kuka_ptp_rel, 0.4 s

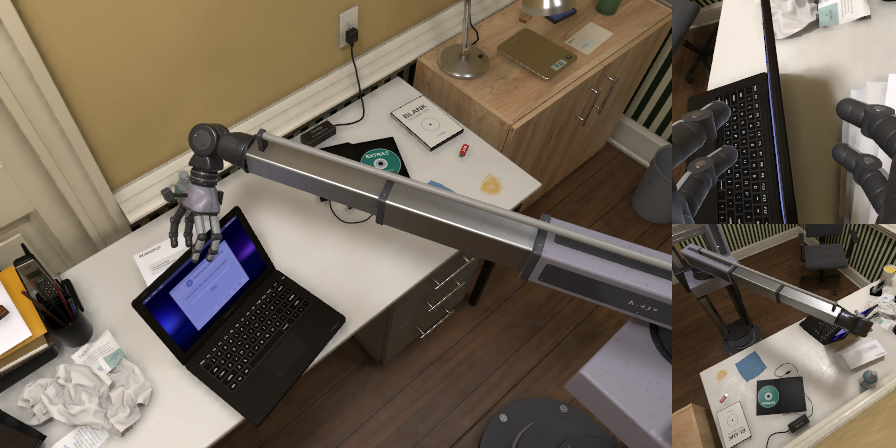R joints -27 271 271 43 -93 30, 870 609 206, -36 58 -73, 92 11 -37, 73, tips 18 -45 147, 18 44 147, -18 45 147, -18 -44 147. Torso joints 795. Camera 148 794 1266, 44 -37 -82, -64 -77 0

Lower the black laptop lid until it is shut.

PTP_REL {A1 -0.26, A2 -10.0, A3 -10.0, A4 0.26, A5 0.11, A6 0.24}
GRIP(73.5)
